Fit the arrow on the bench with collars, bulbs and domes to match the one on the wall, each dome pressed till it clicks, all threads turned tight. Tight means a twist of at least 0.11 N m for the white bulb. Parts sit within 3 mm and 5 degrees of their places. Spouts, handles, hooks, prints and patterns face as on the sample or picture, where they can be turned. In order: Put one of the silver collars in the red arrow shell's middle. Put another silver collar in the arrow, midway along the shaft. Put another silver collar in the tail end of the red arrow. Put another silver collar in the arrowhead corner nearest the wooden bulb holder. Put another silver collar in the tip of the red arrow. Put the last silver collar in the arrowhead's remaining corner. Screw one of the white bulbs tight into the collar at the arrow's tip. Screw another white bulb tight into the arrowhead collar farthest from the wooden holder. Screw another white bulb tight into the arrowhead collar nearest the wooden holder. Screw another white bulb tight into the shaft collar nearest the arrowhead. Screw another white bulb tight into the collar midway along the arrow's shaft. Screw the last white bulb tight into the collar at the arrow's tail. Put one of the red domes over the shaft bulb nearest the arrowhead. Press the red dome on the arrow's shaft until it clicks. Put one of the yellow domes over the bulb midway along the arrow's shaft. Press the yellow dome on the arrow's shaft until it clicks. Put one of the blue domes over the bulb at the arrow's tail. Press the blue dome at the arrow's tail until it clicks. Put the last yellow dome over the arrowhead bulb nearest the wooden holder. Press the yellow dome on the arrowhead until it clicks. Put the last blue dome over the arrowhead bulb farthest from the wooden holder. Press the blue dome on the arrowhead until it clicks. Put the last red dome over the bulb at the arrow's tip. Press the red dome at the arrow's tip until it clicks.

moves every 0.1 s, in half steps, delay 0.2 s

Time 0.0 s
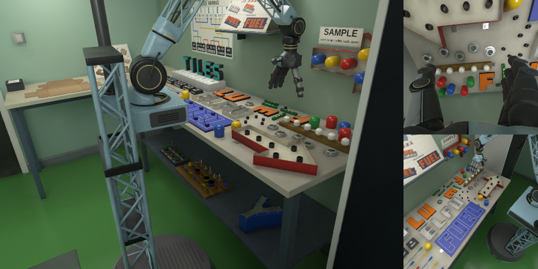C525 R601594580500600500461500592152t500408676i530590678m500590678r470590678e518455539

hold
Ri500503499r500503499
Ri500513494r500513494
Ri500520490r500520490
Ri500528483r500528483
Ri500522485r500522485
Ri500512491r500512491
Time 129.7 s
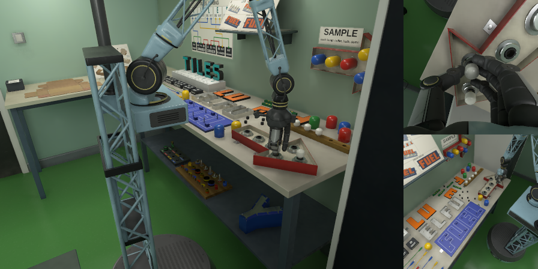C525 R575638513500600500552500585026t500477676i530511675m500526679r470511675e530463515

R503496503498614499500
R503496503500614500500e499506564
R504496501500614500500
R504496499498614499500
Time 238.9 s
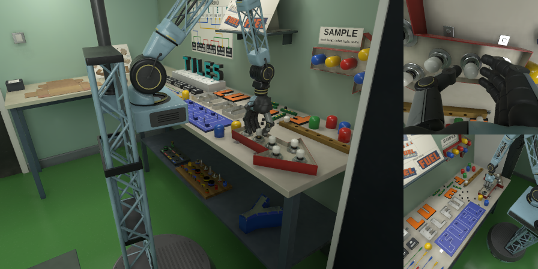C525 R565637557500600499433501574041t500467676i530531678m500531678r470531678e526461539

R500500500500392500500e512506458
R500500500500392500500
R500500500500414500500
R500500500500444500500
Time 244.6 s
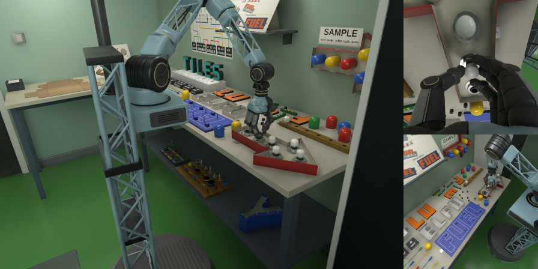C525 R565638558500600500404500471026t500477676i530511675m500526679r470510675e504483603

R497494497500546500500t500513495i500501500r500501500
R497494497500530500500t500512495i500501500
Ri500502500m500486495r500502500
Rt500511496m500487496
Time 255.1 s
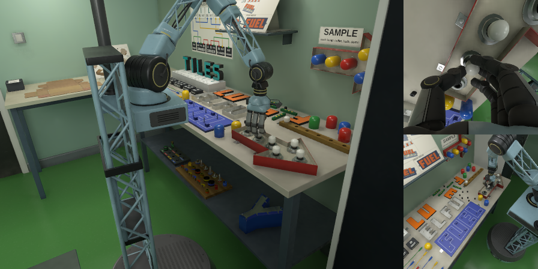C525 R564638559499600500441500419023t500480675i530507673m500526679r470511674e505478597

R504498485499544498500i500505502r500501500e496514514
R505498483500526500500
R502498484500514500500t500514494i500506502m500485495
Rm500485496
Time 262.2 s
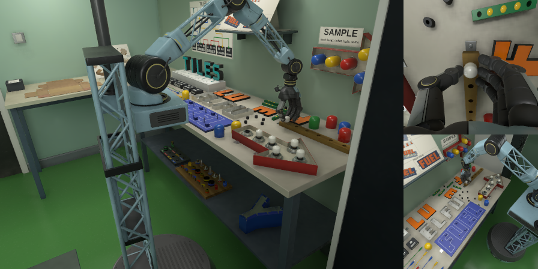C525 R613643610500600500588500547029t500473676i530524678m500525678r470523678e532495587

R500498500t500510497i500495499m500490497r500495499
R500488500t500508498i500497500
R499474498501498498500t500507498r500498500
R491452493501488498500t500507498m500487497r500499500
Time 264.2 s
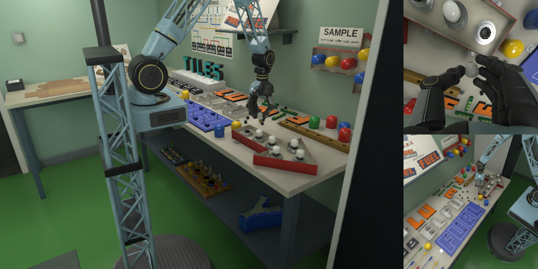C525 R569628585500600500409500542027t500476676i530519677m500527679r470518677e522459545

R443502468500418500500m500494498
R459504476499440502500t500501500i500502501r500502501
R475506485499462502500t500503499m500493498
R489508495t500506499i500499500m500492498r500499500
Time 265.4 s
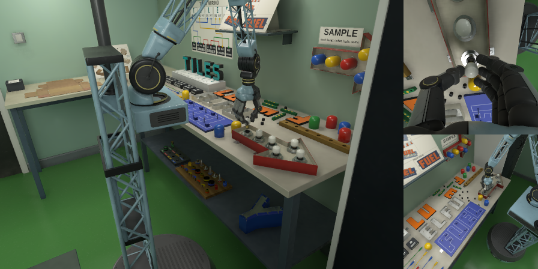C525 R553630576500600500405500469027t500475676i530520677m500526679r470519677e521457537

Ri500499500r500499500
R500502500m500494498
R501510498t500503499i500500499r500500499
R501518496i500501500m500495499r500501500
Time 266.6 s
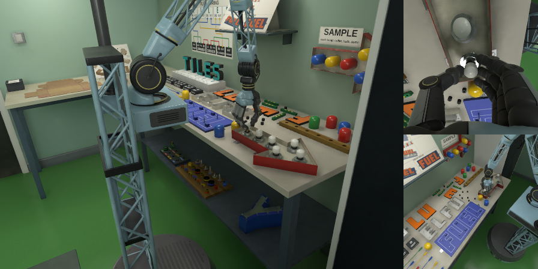C525 R554636576500600500405500470027t500474676i530520678m500524678r470519677e525460540

R500504500500556500500
R498504499500578500500t500505499i500499500m500495499r500499500
R498504499500596500500m500494499
R500504500500608500500
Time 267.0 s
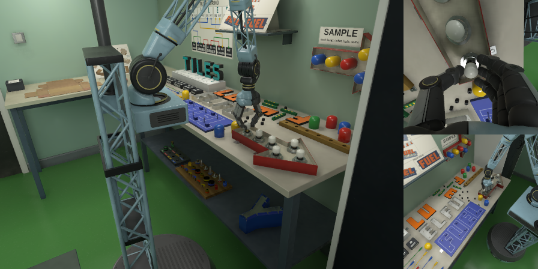C525 R554636576500600500400500499027t500474676i530521678m500525678r470520678e523460545

R501504498500612500500m500495499e480500549
R501504498500614500500
R498504499500614500500t500504499
R500504500500614500500t500503499i500501500m500495499r500501500
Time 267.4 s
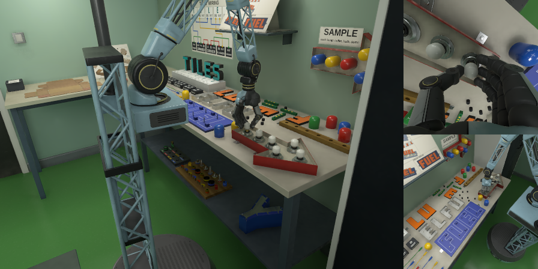C525 R554636576500600500428500569027t500475676i530520678m500525678r470519678e518459553

R500504500500614500500t500502499
R500504500500614500500m500496499
R500504500500614500500t500503499m500495499e476506551
R501502498500614500500t500506499i500499500m500494499r500499500
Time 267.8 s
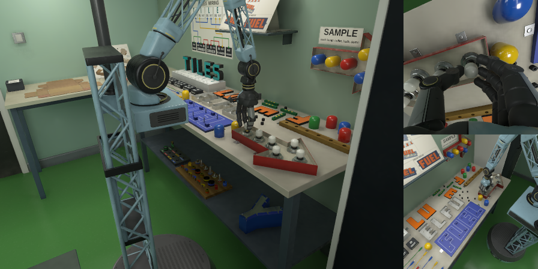C525 R553636576500600501492499600027t500475676i530521678m500525678r470520678e515459559

R500502500500614500500t500508498i500498499m500492498r500498499
R501502498500614500500i500497499r500497499
R502502499500612500500m500493499r500498500
R502502499498612499500t500506498i500499500r500499500
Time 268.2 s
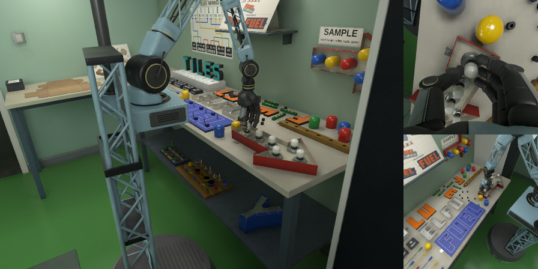C525 R553636576500600501575499566027t500475676i530520677m500525678r470519677e509461571

R502502499498614499500t500505498i500501500m500494498r500501500
R502502499500614500500t500504499m500495499e469520560
R501502498500610500500t500504499i500502501r500502501
R501502498500606500500t500505499m500495499
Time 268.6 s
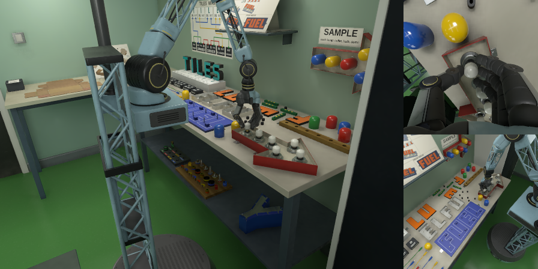C525 R553636576500600500600500491027t500474676i530519677m500524678r470518677e503464582

R501502498500602500500t500507498i500500501m500494499r500500501
R501502498500600500500i500499500r500499500
R501502498498598499500t500506498i500500499m500495499r500500499e470526550
R501502498498596499500t500505499m500496499
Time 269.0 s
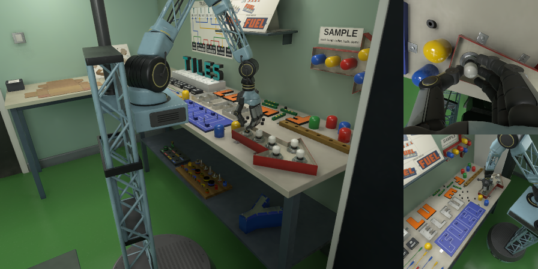C525 R553636576500600500572500431027t500474676i530521678m500524678r470520678e499467589

R501502498501594498500t500504499i500501500r500501500e473528546
R501502496501594498500
R501500498500594500500t500507498i500499500m500495499r500499500
R501500498500594500500
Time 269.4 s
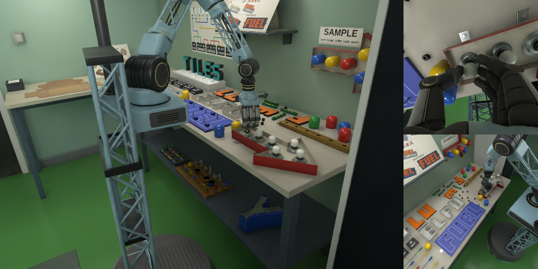C525 R553637576500600500510500401027t500474676i530520677m500524678r470519677e493472599

R501502498500592500500i500499500r500499500e477530539
R501500498500590500500t500506498
R501500498500590500500t500505498i500501500m500496499r500501500
R501500498500590500500t500505499e481528532
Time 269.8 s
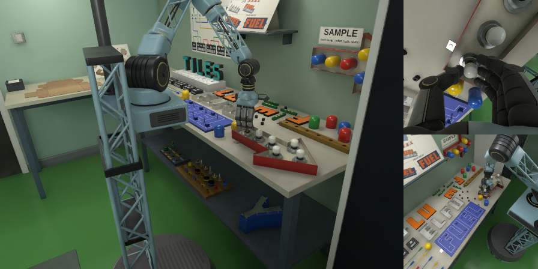C525 R553637576500600500439500421027t500474676i530520677m500524679r470519677e487479609

R499500498500582500500t500504499
R501500498498572499500
R501500496500558500500
R501500498501540498500t500505498
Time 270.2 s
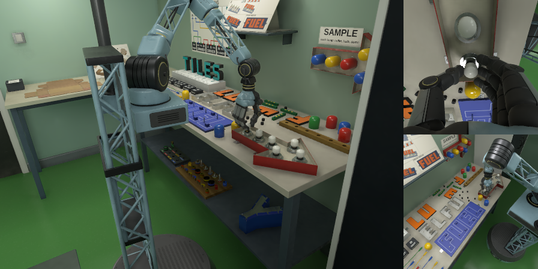C525 R553637576500600500404500472028t500474676i530521677m500524679r470520677e484485614

R499500498501522498500
R499500498500508500500
Rm500494498
Rt500506498i500499500r500499500
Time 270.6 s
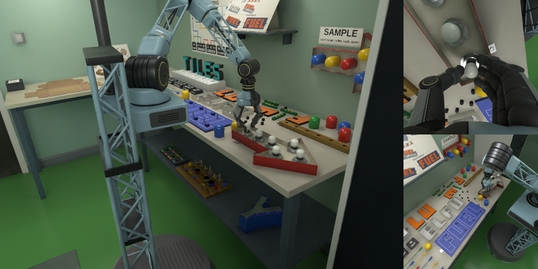C525 R553637576500600500400500498027t500474676i530521677m500525679r470520677e483486616

hold
Rt500503499m500497499
Rt500499500i500501500m500500501r500501500
Rm500501500
Rt500499500i500502500m500501500r500502500
Rt500499500i500502500m500501500r500502500
R500500500t500498500i500503500m500502500r500503500
Rt500494500i500507500m500505500r500507500
Rt500493500i500508501r500509501
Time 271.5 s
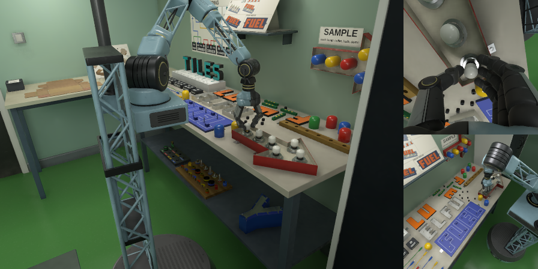C525 R554637576500600500400500498030t500473676i530522677m500526679r470521677e483486616

Rt500496500
Rm500501499
Ri500502500r500502500
hold
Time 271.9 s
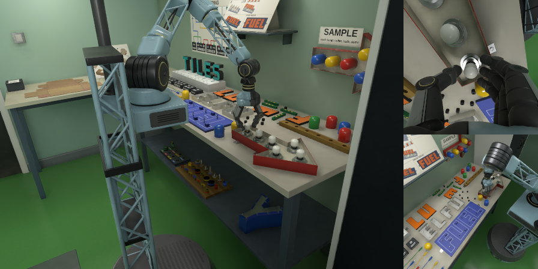C525 R553637576500600500400500497041t500467676i530530678m500531679r470530678e483486616

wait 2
R500500500500490500500e499502502
R500500500500474500500e501498498
R500500500500448500500
R501500498500426500500
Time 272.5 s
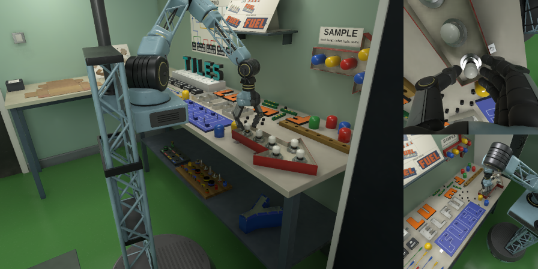C525 R553637576500600500400500492041t500467676i530531678m500531678r470531678e483486616

R501500498500414500500e517476476
R501500498500412500500
R499500502500412500500
R500500500500412500500e519476470
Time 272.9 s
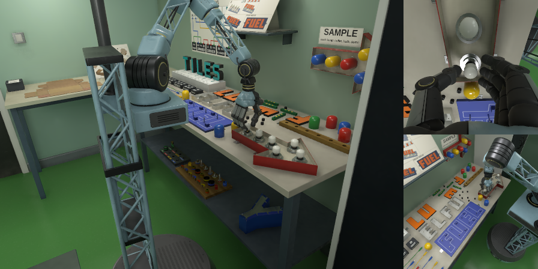C525 R554637576500600500419500442041t500467676i530531678m500531678r470531678e486481610

R501500498499410502500
R500500500499410502500
R500500500500408500500
R501500498500408500500e521474462
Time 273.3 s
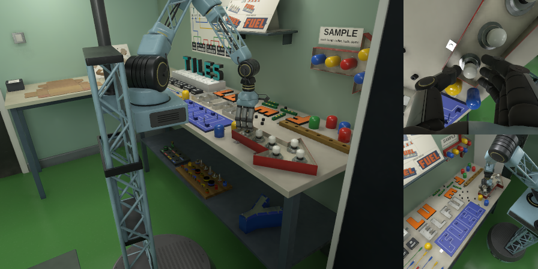C525 R554637576500600500463500407041t500467676i530531678m500531678r470531678e490477605

R499500498500408500500
R500500500500406500500e523478463
R500500500500406500500
R500500500499404502500
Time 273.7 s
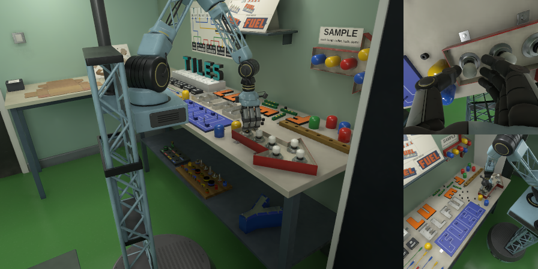C525 R553637576500600500530500405041t500467676i530531678m500531678r470531678e494471597

R500500500499402502500
R500500500502400501500
R501500498502398501500e528482450
R501500498500396500500
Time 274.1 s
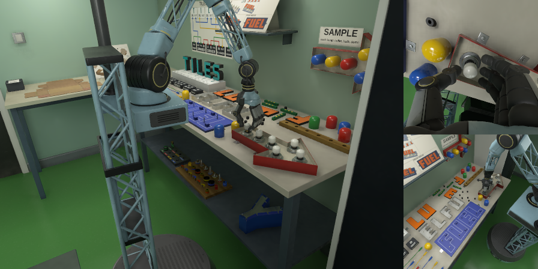C525 R554637576500600499585500447041t500467676i530531678m500531678r470531678e500467588

R499500502500394500500
R499500502499392502500
R501500498499392502500
R500500500500394500500
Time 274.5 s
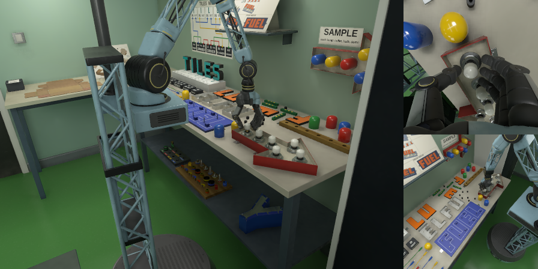C525 R553637576501600500595499531041t500467676i530531678m500531678r470531678e507462575

R500500500500394500500
R499500498499394502500e523494461
R500500500501394502500
R500502500502394501500
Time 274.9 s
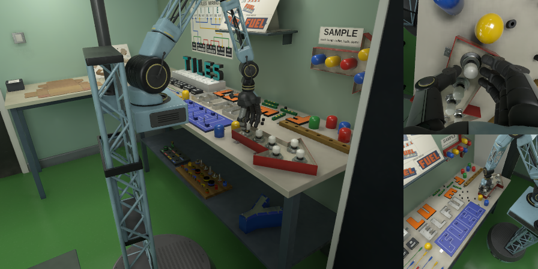C525 R553637576500600500545500589041t500467676i530531678m500531678r470531678e512461566

R501502498500394500500
R500500500500394500500e517500467
R499500502500394500500
R500500500500394500500
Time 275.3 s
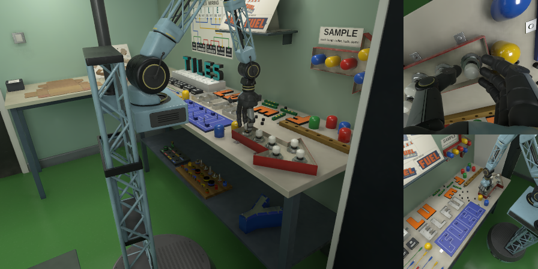C525 R554638575500600500468500595041t500467676i530531678m500531678r470531678e517460558

R501500498500394500500
R500500500500394500500
R499500502499394502500e523504463
R500500500499394502500
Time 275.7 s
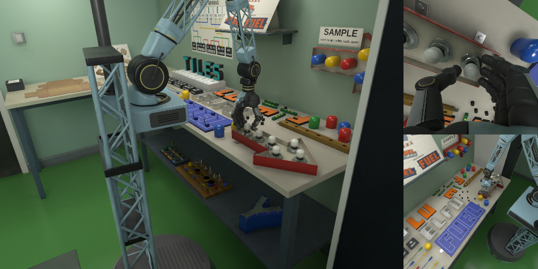C525 R554638576500600500415500553041t500467676i530531678m500531678r470531678e520460552

R500502500502412501500
R498502499502440501500
R498500499500468500500
R500498500500488500500
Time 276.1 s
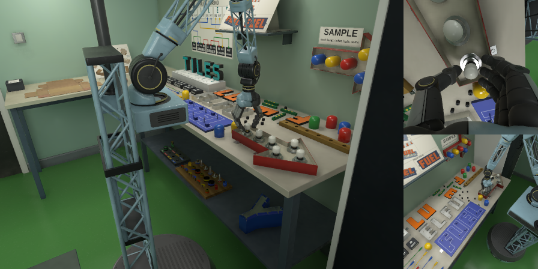C525 R554638576500600500403500476041t500467676i530531678m500531678r470531678e526462542

hold
R501500498
Rt500501500
R499500502500500500500t500505500i500496500m500497500r500496500
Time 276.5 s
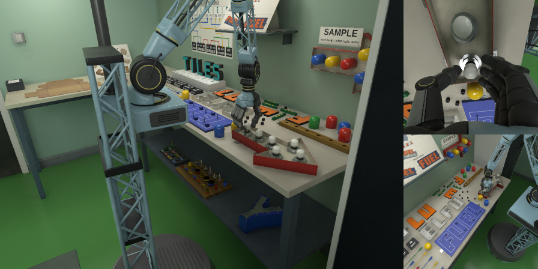C525 R554638576500600500406500467041t500467676i530531678m500531678r470531678e526462541

R500500500t500508500i500493500m500493500r500492500
Rt500511500i500490500m500490500r500490500
Rt500506500i500495500m500490500r500495500
Rt500500499i500495500m500501500r500495500
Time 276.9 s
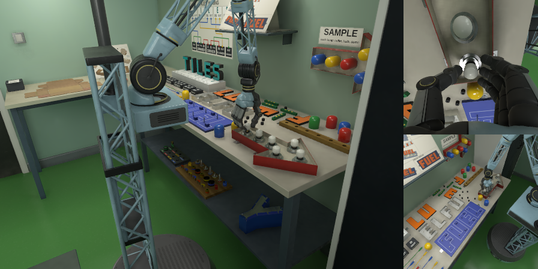C525 R554638576500600500406500467032t500472676i530526678m500527678r470526678e526462541

Rt500507498i500498499m500497499r500498499
Rt500516494i500494498m500492497r500493498
Rt500525490i500490496m500487496r500490496
R498500499500510500500t500525489i500490496m500485495r500490496
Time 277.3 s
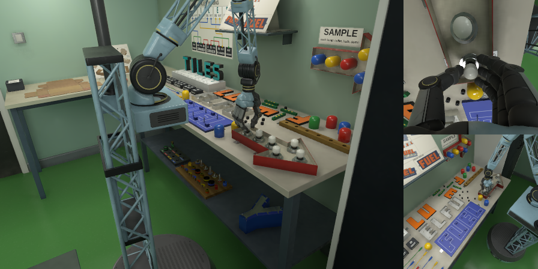C525 R554638576500600500406500467028t500474676i530521678m500525678r470520678e526462541

R496498499500524500500t500524490i500493498m500484495
R494498498500554500500m500483495r500497499
R494498498500586500500t500522491e477492539
R494498498500606500500
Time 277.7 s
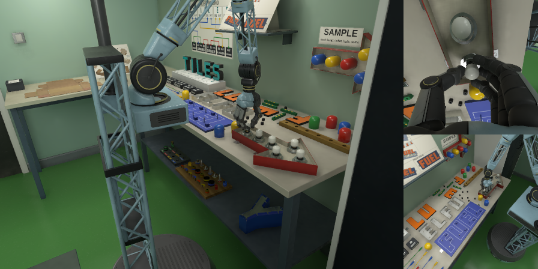C525 R554638576500600500403500475026t500477675i530511674m500526678r470511674e526462542

R494498500498612499500
R496498501498612499500
R496498501500612500500
R496498501501612498500
